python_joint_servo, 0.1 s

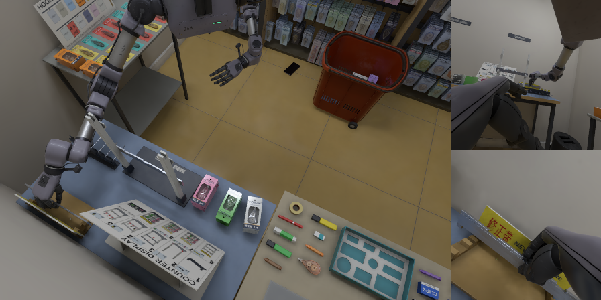R joints 25 43 60 13 -44 32, 562 -726 68, 20 -18 -96, 72 -64 27, 0, tips 15 39 123, 21 54 126, 5 54 125, -11 54 121, -30 57 109. L joints -60 14 138 100 -60 -55, 81 39 53, -16 -87 -46, -76 41 -50, 96, tips 15 12 123, 26 -105 124, 5 -106 125, -16 -106 122, -40 -102 103. Torso joints 429. Base. Camera 1053 -193 1072, -46 13 -88, 29 96 -1
right.servo_j([0.437, 0.751, 1.039, 0.231, -0.762, 0.552])
right.gripper.move(0.000)
right.move_thumb(0.015, 0.039, 0.123)
right.move_index(0.021, 0.054, 0.126)
right.move_middle(0.005, 0.054, 0.125)
right.move_ring(-0.011, 0.054, 0.121)
right.move_little(-0.030, 0.057, 0.109)
left.servo_j([-1.045, 0.245, 2.405, 1.748, -1.049, -0.962])
left.gripper.move(0.096)
left.move_thumb(0.015, 0.012, 0.123)
left.move_index(0.026, -0.105, 0.124)
left.move_middle(0.005, -0.106, 0.125)
left.move_ring(-0.016, -0.106, 0.122)
left.move_little(-0.040, -0.102, 0.103)
torso.move(0.429)
base.move(0.000, 0.000, 0.000)

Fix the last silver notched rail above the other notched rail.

right.servo_j([0.421, 0.775, 1.106, 0.258, -0.838, 0.533])
right.gripper.move(0.001)
right.move_thumb(0.020, 0.073, 0.105)
right.move_index(0.019, 0.032, 0.115)
right.move_middle(0.005, 0.044, 0.120)
right.move_ring(-0.011, 0.051, 0.120)
left.servo_j([-1.044, 0.242, 2.405, 1.746, -1.051, -0.962])
